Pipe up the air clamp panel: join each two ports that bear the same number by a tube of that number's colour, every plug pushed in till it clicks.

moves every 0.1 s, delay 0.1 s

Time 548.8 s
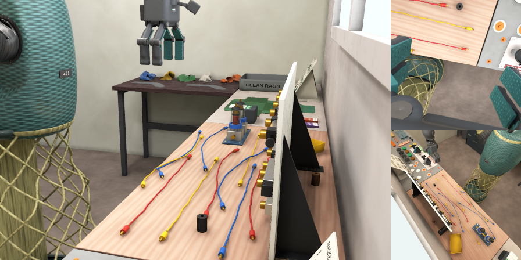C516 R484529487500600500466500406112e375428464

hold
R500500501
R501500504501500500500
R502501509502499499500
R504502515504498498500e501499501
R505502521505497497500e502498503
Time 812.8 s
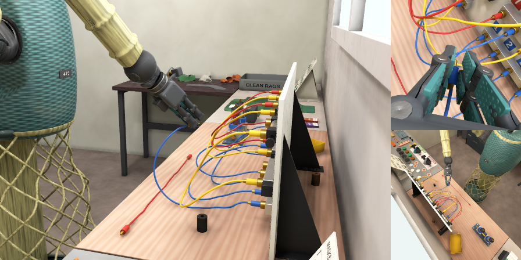C516 R501574534561570537552501414013e402447460

R512481453499519500500e486475515
R514488452499519501500e494480515
R518499451499520501500e504490512
R521510453499520500500e514500510
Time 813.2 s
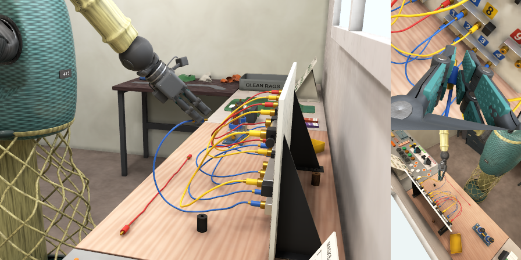C516 R506566513569570518525501403013e394437464

R523521457499519500500e524509508
R524528462499519500500e532515507
R525533466500519500500e537520508
R526535470500519500500e540524510
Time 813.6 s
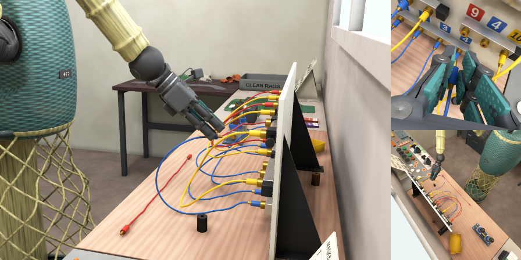C516 R515573493571570497496500400013e403440467

R529534477499515500500e540526511
R531530485499509500500e537525511
R527519492499504500500
R521508496
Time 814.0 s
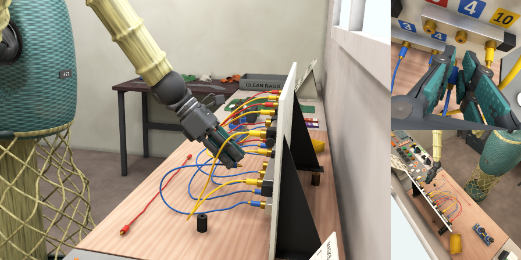C516 R528588482569571482474500403013e419451471

R512502499
hold
hold
hold
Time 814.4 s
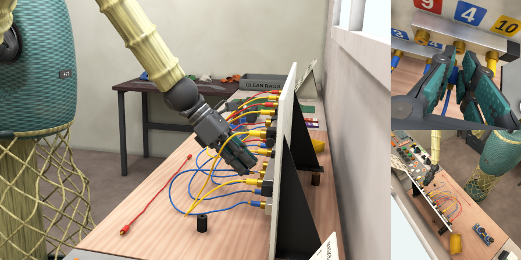C516 R533590481568570481473500404013e424453474

hold
hold
hold
hold
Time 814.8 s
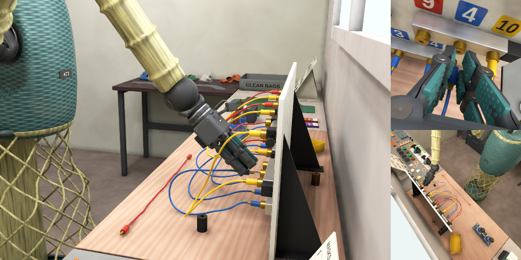C516 R534590481569570481473500404013e424453474

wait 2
R501499500
R503499499500501499500
R504499499
R504499499
